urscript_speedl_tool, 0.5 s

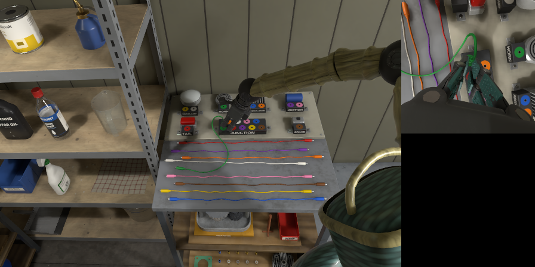R 32 955 926, -35 92 19, 47 0 88, 10. Base. Camera 1845, -6 73 68, 100 9 0

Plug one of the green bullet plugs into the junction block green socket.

speedl(in_tool([0.002, 0.003, -0.002, 0.01, 0.02, 0.00]), a=5)
rq_move(255)
set_base([0.000, 0.000, 0.000])
